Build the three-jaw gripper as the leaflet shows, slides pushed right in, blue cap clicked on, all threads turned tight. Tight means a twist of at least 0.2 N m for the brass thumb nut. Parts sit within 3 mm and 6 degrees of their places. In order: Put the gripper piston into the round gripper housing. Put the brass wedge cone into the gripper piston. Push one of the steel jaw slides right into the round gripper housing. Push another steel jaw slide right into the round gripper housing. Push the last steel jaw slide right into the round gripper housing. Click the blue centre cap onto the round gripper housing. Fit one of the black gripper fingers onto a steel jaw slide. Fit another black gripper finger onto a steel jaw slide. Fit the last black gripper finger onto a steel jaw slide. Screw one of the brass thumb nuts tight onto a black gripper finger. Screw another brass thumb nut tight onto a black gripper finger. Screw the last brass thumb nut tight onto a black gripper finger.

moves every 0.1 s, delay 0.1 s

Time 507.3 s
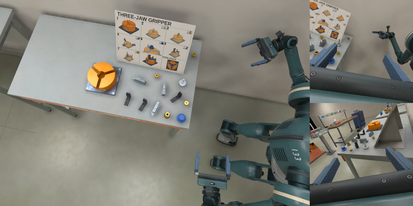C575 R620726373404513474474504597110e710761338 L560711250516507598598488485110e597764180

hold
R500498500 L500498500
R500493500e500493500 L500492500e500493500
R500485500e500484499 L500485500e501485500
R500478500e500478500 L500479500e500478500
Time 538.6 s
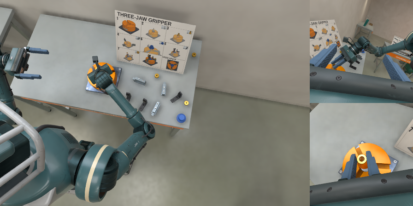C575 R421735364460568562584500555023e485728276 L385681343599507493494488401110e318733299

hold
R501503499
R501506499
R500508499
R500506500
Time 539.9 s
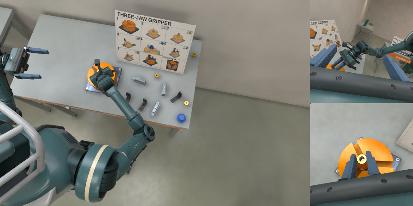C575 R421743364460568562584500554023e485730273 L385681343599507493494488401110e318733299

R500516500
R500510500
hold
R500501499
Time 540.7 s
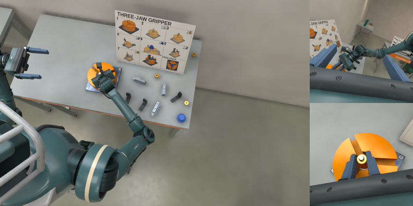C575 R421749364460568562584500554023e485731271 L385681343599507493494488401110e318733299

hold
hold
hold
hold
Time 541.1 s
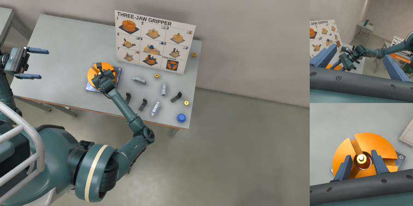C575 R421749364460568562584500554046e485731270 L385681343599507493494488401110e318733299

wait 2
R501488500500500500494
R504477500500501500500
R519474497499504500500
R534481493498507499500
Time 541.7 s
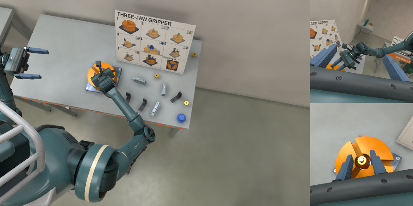C575 R422743364461568562584500554040e486730272 L385681343599507493494488401110e318733299

R547491491498510499500
R551501490497512499500
R554507490497512498500
R553507490497512498500
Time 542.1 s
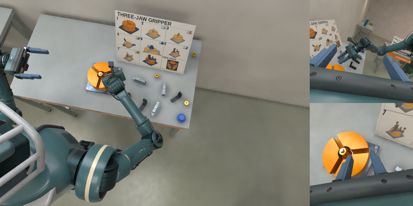C575 R442741360471571565592500540040e495728266 L385681343599507493494488401110e318733299

R553507489497512499500e519496476
R554507489496512499500
R553508489496512499500
R554507489497512499500
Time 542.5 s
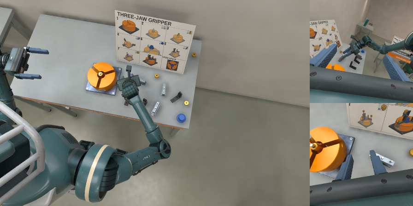C575 R465744355484574565597500524040e503726255 L385681343599507493494488401110e318733299

R553507488497512499500
R554506489497512499500
R554507489496512499500
R553507488496512500500
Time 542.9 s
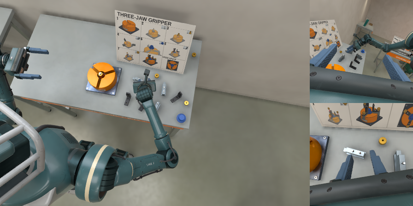C575 R487746350496577563600500506040e511722246 L385681343599507493494488401110e318733299

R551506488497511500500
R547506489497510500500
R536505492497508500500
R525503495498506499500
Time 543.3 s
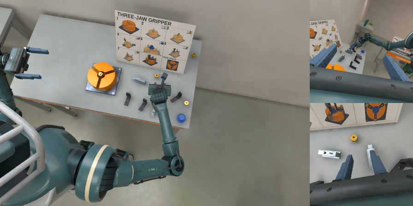C575 R508749345505580559600501491040e516717239 L385681343599507493494488401110e318733299

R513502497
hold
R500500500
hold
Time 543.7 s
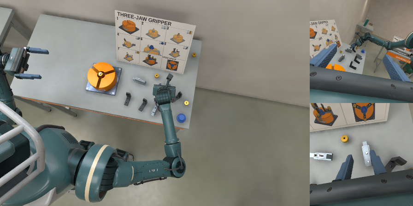C575 R512750344508581558599500487040e517715237 L385681343599507493494488401110e318733299

hold
hold
R510498505500502500500
R521496510500504500500
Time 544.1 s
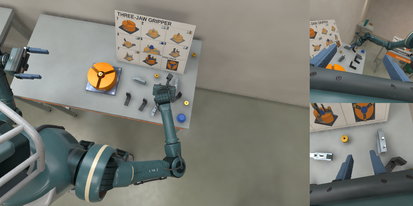C575 R512750344508581558599500487040e517715238 L385681343599507493494488401110e318733299

R528496514500505500500
R528499514500504500500
R519508509
R507517503500501500500
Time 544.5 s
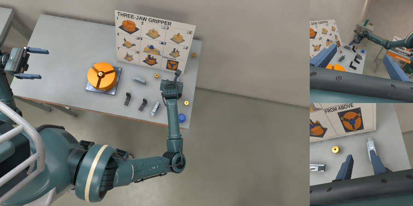C575 R524749349511581558598500481040e517714242 L385681343599507493494488401110e318733299

R501522500
R500522499
R500520499
R500525498
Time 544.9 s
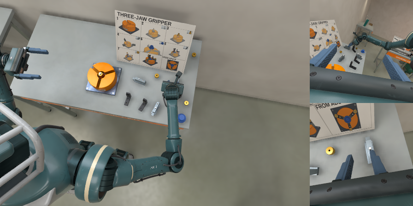C575 R524755350512580559598499481040e516716243 L385680342600507493494489401110e318733299

R500527498
hold
hold
R499518498
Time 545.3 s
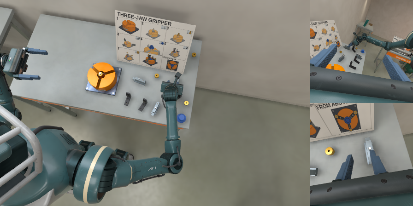C575 R524755350514578561598497480039e515717242 L384680342600507493494489401110e318733299

R499509499
R499497499
R500485499498500504500
R500478500
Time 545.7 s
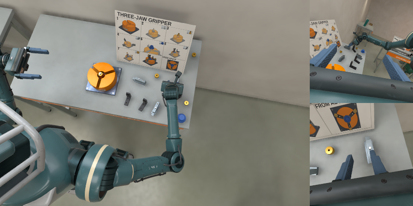C575 R524754350512581557598499481040e516716243 L385681343599507493494488401110e318733299

R500481500
R499491500499500501500
hold
hold
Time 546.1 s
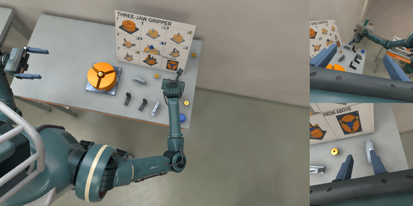C575 R524747350511581557598501480040e518714243 L385681343599507493494488401110e318733299

hold
R508506504
R516513507500501500500
R517517508
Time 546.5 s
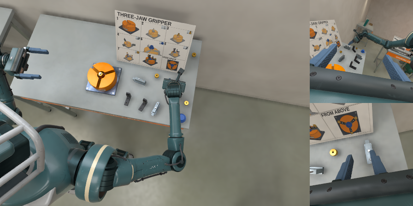C575 R527749351511582557598501480040e518714244 L385681343599507493494488401110e318733299

R512518506500501499500
R506519503
R502521500e493509500
R500520499
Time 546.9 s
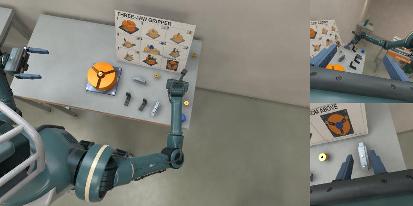C575 R531757353512582557598500479040e516715247 L385681343599507493494488401110e318733299

R500516500
R500510500
hold
hold
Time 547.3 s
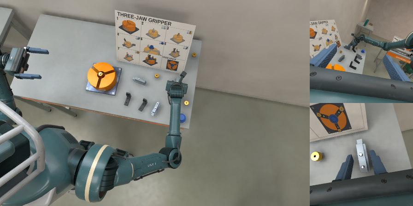C575 R531763353512581557598500479040e514718247 L385681343599507493494488401110e318733299

hold
hold
R500499500
hold
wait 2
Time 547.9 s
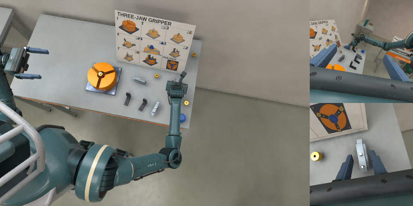C575 R531762353512581557598500479040e514718247 L385681343599507493494488401110e318733299

R500500500501500500460
hold
hold
hold
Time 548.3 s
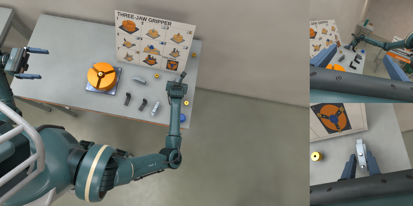C575 R531762353512581557598500479020e514718246 L385681343599507493494488401110e318733299

hold
hold
R500493500
R500481500
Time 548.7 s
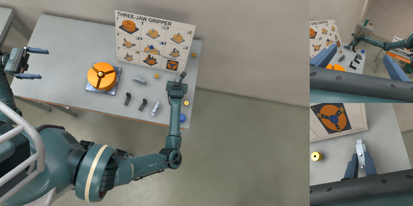C575 R531762352512581557598500479015e514718246 L385681343599507493494488401110e318733299

R494466500
R482457497500500500500
R468461494
R455475492499500500500
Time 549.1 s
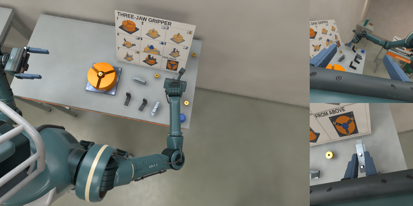C575 R526749351512581557598500479015e516715246 L385681343599507493494488401110e318733299

R446488490
R442494489499500501500
R442495489
R443495489499500501500
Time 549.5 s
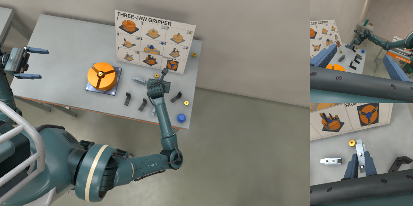C575 R504744347512582555598500479015e515717246 L385681343599507493494488401110e318733299

R443494489e481517513
R442494489499499500500
R443495489
R443494490499500501500e486505524
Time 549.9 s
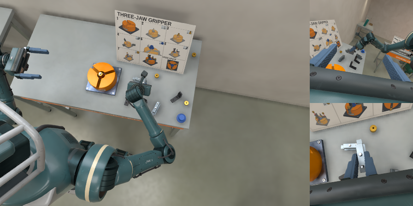C575 R480742343512583554598500479015e508724250 L385681343599507493494488401110e318733299

R443494490499500501500e493495530
R443494489e493491535
R444495488499500501500e489490538
R443494489498500501500e484489542
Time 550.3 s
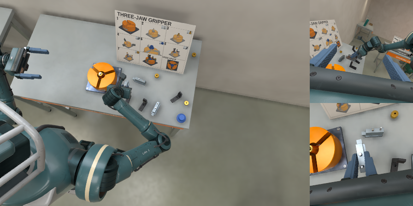C575 R456740338511584553598500479015e503724262 L385681343599507493494488401110e318733299

R443494489e478487544
R443494489e473485544
R444495489499499500500e470483543
R447496489e467480541
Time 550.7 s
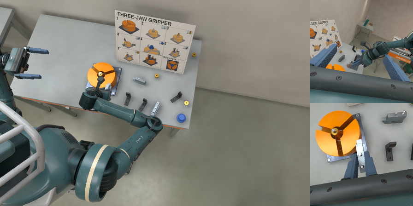C575 R432738334511585551598500479015e494719281 L385681343599507493494488401110e318733299

R456503491499500501500e472481533
R471514494499500501500e485484521
R486522497e496488511
R495524498e502490506
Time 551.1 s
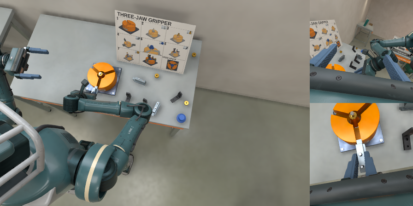C575 R416742331510586550598500479015e483711295 L385681343600507493494488401110e318733299

R500517499e504493503
R501508500e502497501
hold
hold
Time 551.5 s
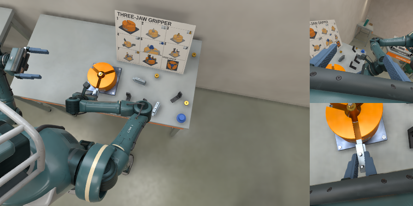C575 R415748331510586550598501479015e484708296 L385681343599507493494488401110e318733299

hold
R500501500e500497501
R500504501e501494503
R501505503e502492504
R501503504e502492504
